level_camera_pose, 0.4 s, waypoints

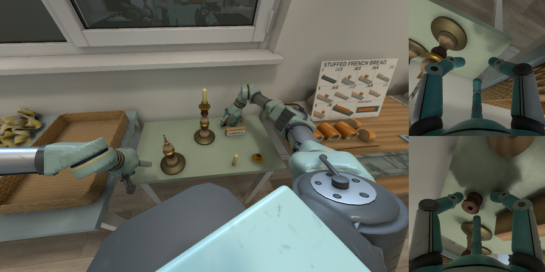R 141 586 648, -33 94 11, 18 17 -97, 57, tips 0 -37 147, 32 18 147, -31 18 147. L -256 466 270, -2 90 44, -54 36 -76, 50, tips 0 33 147, 29 -17 147, -29 -16 147. Base. Head -29 48. Camera 1318, 0 74 67, 100 0 0
R535646412467594511518517403057t500500500i500500500m500500500 L436617317498590544446536424050t500500500i500500500m500500500 B500500500 E500500

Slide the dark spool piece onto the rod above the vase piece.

R535647412467594511518517403048t500508500i500501500m505497501 L436617317498590544447536424051t500501500i501499500 E501500
